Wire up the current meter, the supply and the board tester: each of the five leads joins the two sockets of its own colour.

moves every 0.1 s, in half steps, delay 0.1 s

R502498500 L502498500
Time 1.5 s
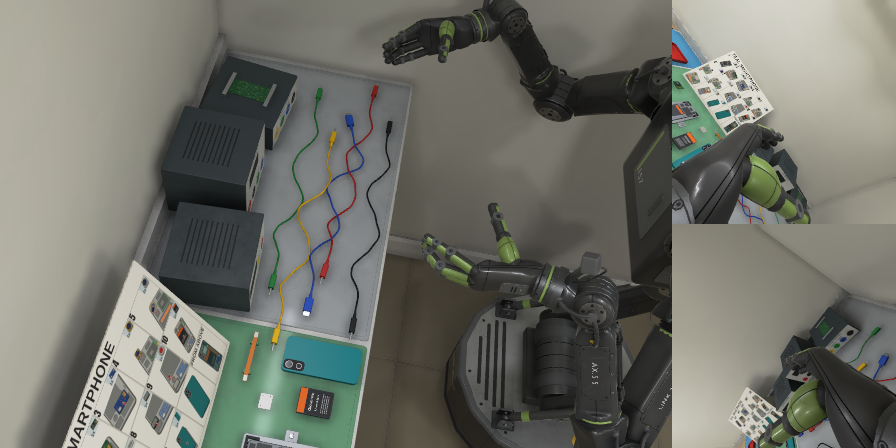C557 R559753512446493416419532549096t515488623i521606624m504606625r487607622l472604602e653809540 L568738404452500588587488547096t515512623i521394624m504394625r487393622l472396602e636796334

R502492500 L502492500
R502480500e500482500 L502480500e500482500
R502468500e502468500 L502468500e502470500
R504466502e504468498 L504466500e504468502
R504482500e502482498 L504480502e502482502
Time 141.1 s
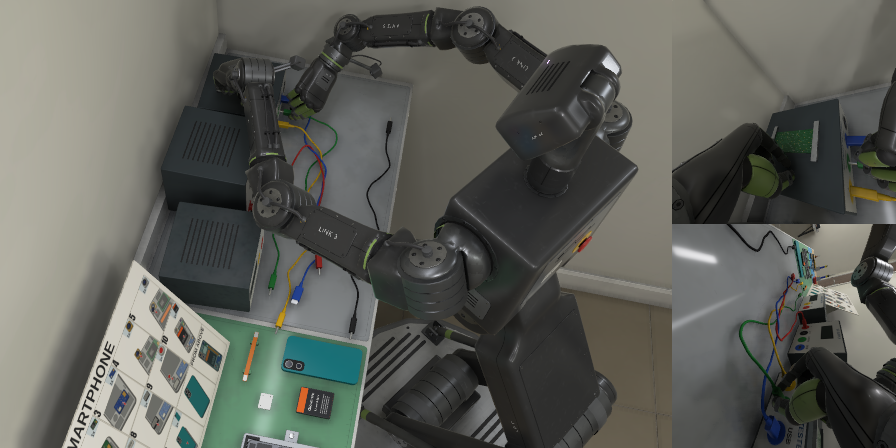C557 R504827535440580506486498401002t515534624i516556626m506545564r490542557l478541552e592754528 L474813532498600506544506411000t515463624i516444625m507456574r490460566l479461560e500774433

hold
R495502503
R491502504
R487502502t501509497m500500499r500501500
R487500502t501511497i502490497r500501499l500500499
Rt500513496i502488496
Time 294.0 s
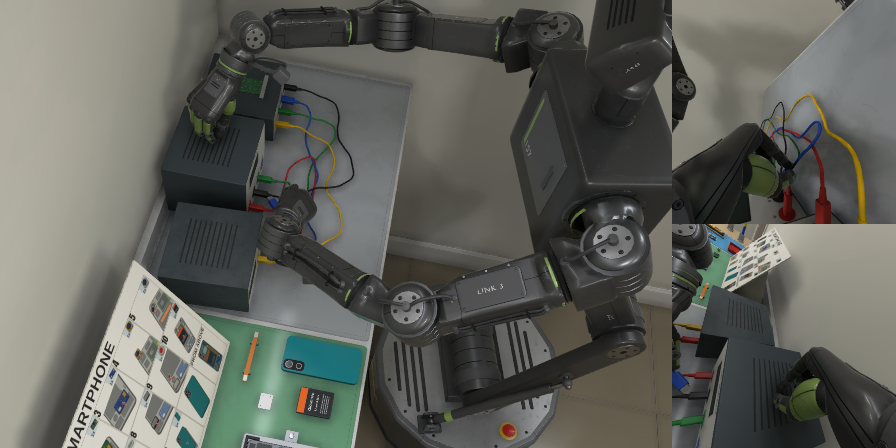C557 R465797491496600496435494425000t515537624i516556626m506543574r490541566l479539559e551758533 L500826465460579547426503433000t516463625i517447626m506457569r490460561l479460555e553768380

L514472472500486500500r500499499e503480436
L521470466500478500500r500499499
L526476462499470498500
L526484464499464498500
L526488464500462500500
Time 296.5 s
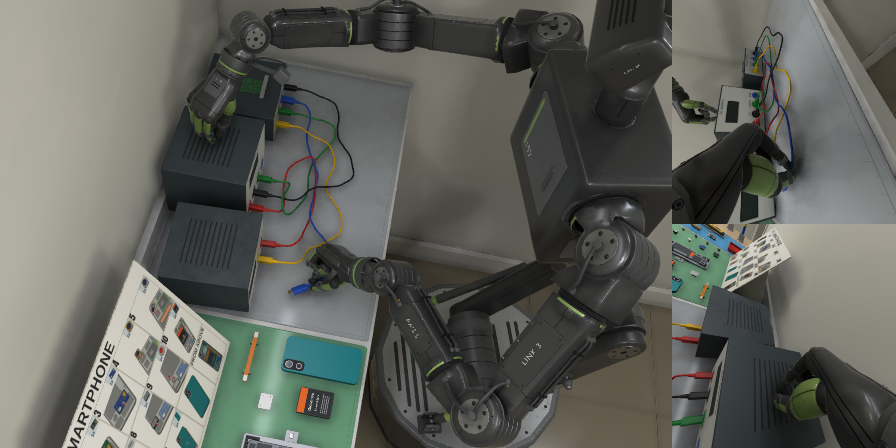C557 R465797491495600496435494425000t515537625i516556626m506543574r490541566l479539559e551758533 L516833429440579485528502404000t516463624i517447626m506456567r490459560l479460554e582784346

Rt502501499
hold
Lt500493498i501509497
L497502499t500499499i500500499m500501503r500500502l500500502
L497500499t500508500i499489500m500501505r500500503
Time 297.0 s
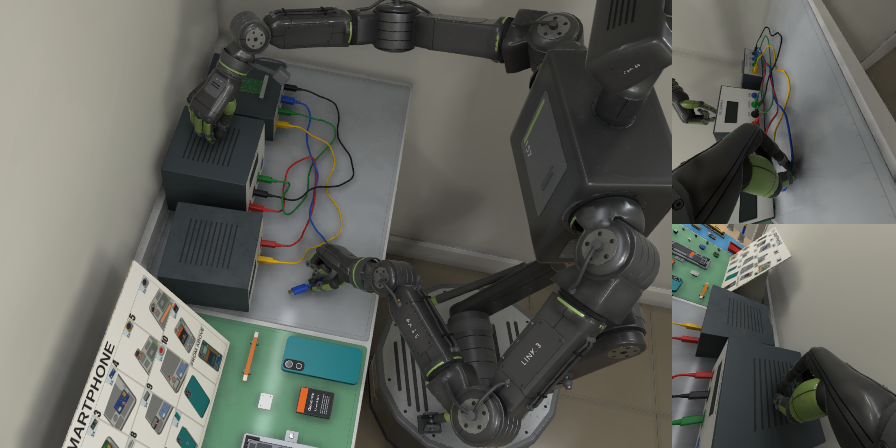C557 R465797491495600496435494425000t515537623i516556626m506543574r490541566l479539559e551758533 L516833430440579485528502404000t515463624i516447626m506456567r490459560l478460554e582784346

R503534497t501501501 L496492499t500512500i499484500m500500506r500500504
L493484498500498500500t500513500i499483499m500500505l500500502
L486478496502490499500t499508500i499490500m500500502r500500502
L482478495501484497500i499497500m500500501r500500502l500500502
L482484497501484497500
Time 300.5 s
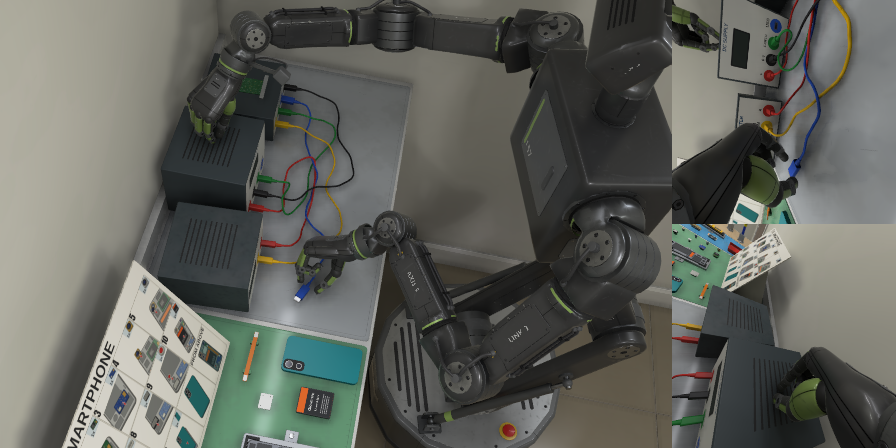C557 R465797491495600496435494425000t515538624i516556626m506543574r490541566l479539559e551758533 L514831427466580450584502446012t515473624i516434625m506456574r490460566l479461559e582797368

L500512500t501494499i501507499m500500497r500500497l500500498
L499512498t501490498i501510498
Rt501498501 L497512499m500500497r500500497l501500497
L499500498t499505502i499496501m500500503r500500502l500500502
Lm500500502r500500502l500500502
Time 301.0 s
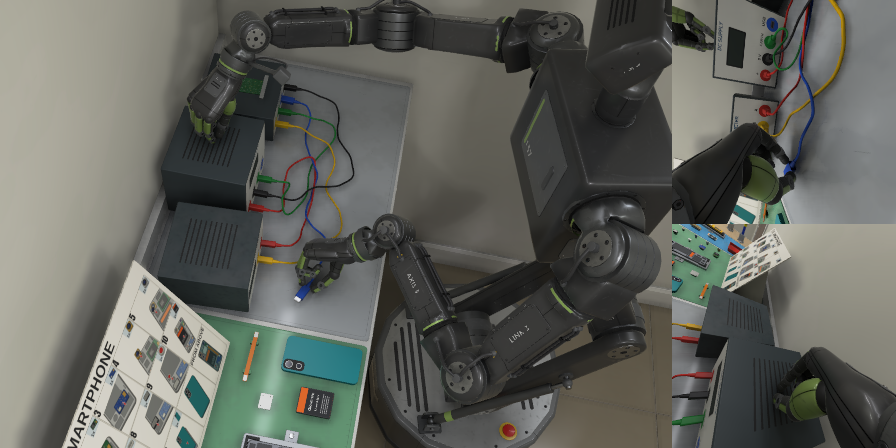C557 R465797491495600496435494425000t515538624i516556626m506543574r490541566l479539559e551758533 L514833428465580451584503446001t516464622i516439624m506457570r490460563l479461557e583798369

Li499493501l500500502
Lm500500502r500500501l500500501
Lt500501500i500499500r500500501
Li500501500
L496500501500502500500i500502500
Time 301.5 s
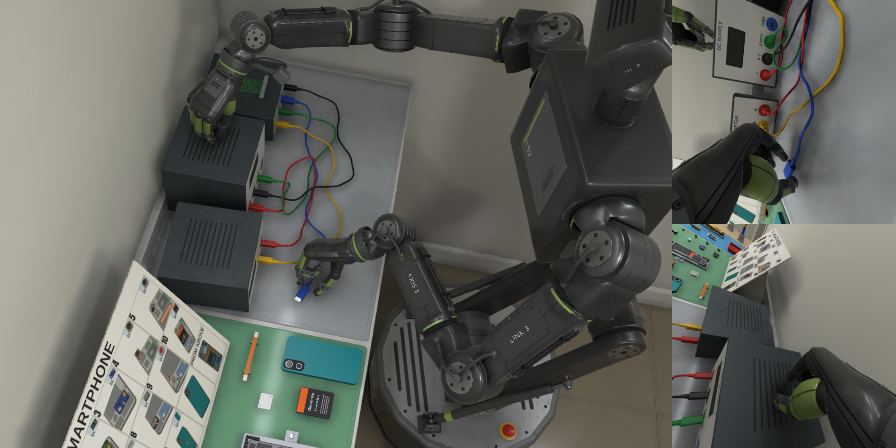C557 R465797491495600496435494425000t515537625i516556626m506543574r490541566l479539559e551758533 L514833428466580451584502446013t515472625i515432625m506457574r490460566l478461560e583798368

L497502503
L497504505500502500500
L497506505500502500500
L498508501
L497508499
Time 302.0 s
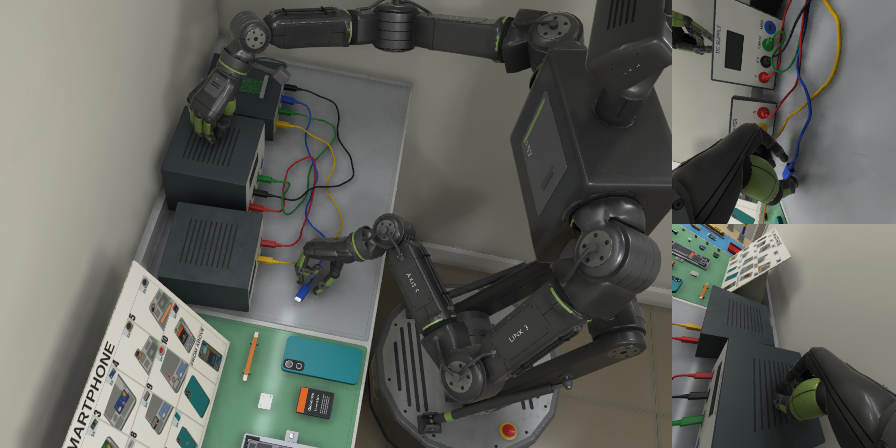C557 R465797491495600496435494425000t515537625i516556626m506543574r490541566l479539559e551758533 L514834429465580451583503444012t515472625i515434625m506457574r490460566l478461560e583798369

L497508499
L497500499
hold
L497500497
Rt501498500
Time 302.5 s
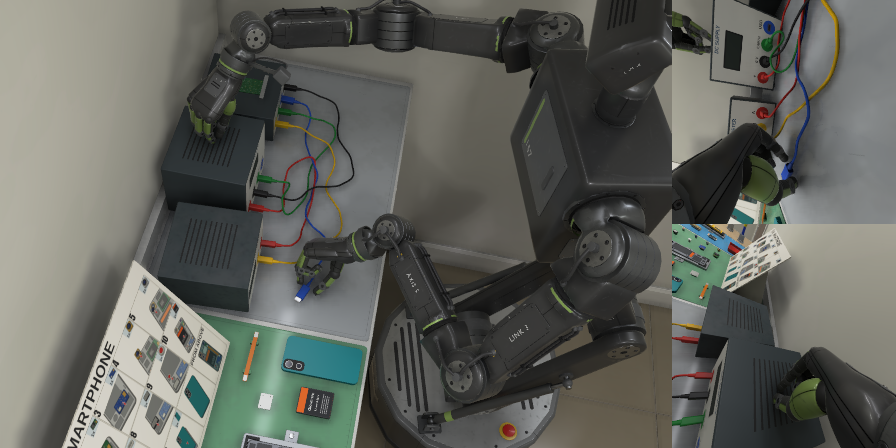C557 R465797491495600496435494425000t515537625i516556626m506543574r490541566l479539559e551758533 L514834429465580451583503444012t515473625i515434625m506457574r490460566l478461560e583798369

hold
hold
R503536497 Lt500495500i500505500
L500500500
Lt500495500i500505500
Lt501495500i501506500
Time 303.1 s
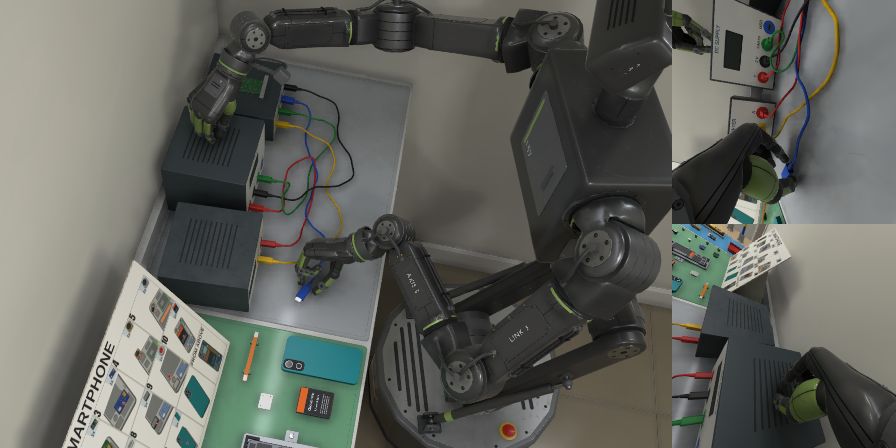C557 R465797491495600496435494425000t515537624i516556626m506543574r490541566l479539559e551758533 L514834429465580451583503444006t515469625i515437626m506457574r490460566l478461560e583798369

Rt501499501 Lt500495500i500504500
Lt501496499i501504499
Rt501499502 L497498499t501490496i502510496m500500497r500500498l501500498
L498484507500506500500t502484494i503516494r500500497
L495466518500514500500t502483494i503517494m500500497l501500497
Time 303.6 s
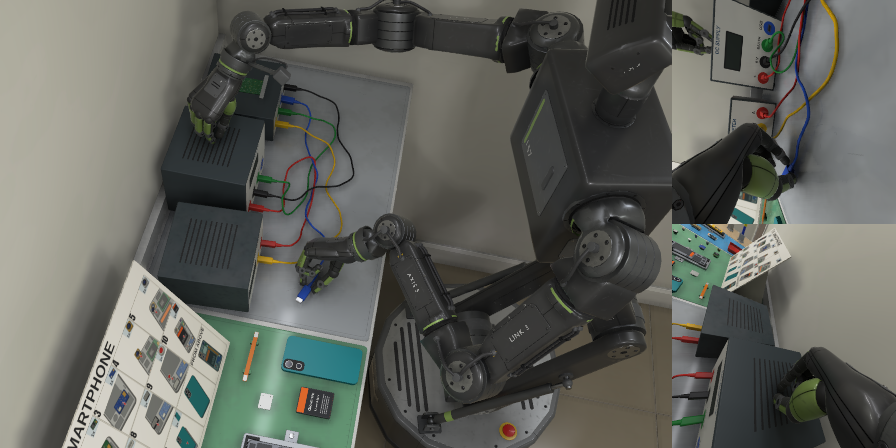C557 R465797491495600496435494425000t515537624i516556626m506543574r490541566l479539559e551758533 L514833429464580451583503444001t515465624i516442625m506457573r490460565l479461559e583798369

L493452532500522500500t501487495m500500497r500500497l501500497
L492444547500528500500m500500497r500500497
L491448557500534500500i502515494m500500497l501500498
L490458562499536498500t501493498i501508497m500500497r500500497l500500498
Rt502498500 L492466566501536497500t501491497i501509496m500500497l500500498
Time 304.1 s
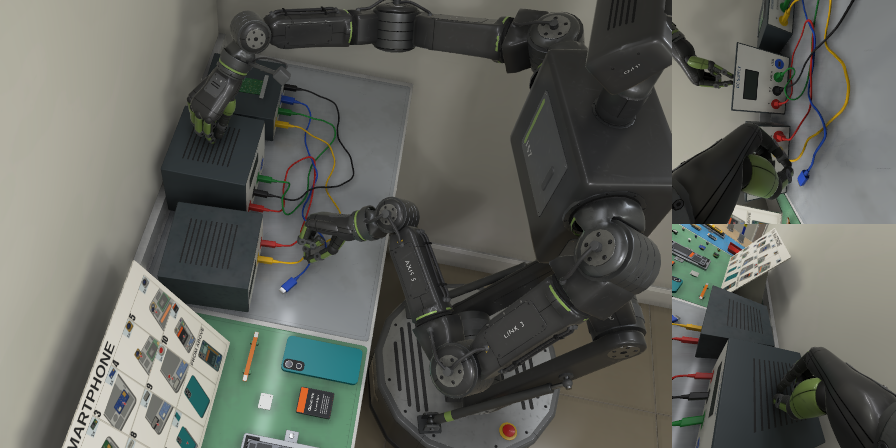C557 R465797491495600496435494425000t515537625i516556626m506543574r490541566l479539559e551758533 L513820441453579461566502425000t516458621i518448623m507457569r490460561l479461555e575793371

L492478555502528499500t499503503i498498502m500500506r500500506l499500505
L493490525502514499500t499502502i499498502l500500506
Lt499501502i499499502
L497500497500500500500t500497501i500503501
Li500504500
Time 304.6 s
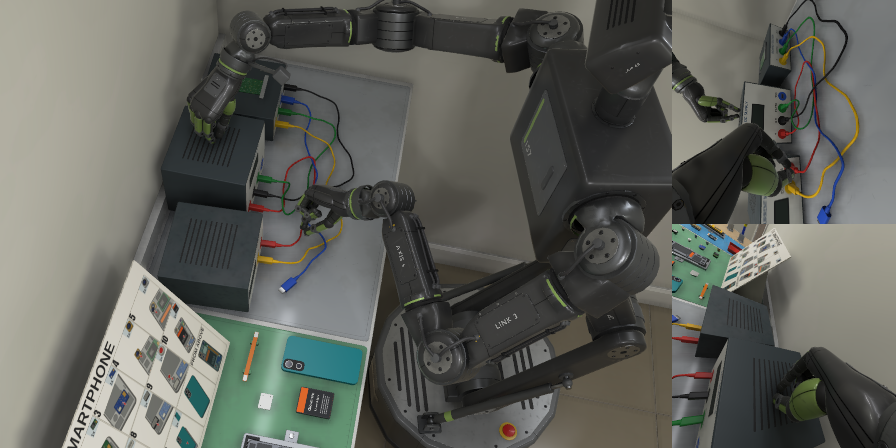C557 R465797491495600496435494425000t515537624i516556626m506543574r490541566l479539559e551758533 L511816451448580470553502415000t515460624i516446626m507457574r490460566l479461560e572791373

Rt501499500 Lt501494498i502508497m500500499r500500499l500500499
L497502497500502500500t501492497i502510497
L496504487500508500500t501496498i501505498
Rt501499501 L493506477500516500500t500502499i499498499m500500501
L491510465502524499500t500505500i499494500r500500501l500500501
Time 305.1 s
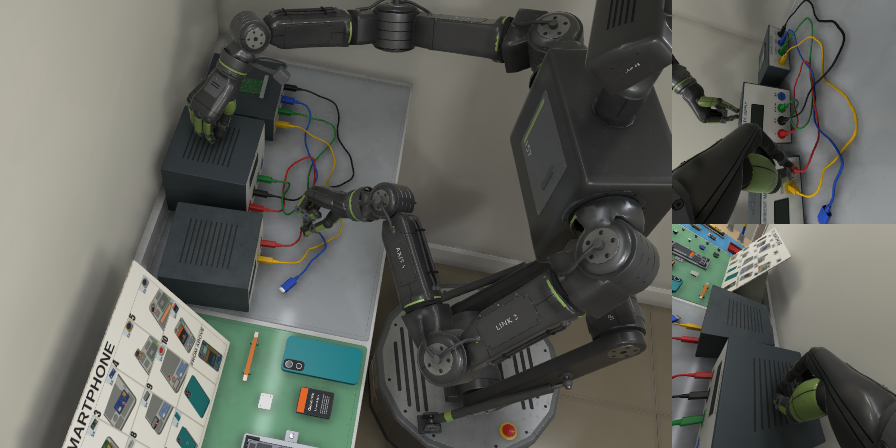C557 R465797491495600496435494425000t515537624i516556626m506543574r490541566l479539559e551758533 L511816449447580472549502413000t515460625i517449626m507457573r490460565l479461559e572790369

L489514457502530499500t500504500
L487514454502534499500
L488514456500534500500
Rt501499501 L489516457500530500500
L490518461501528497500
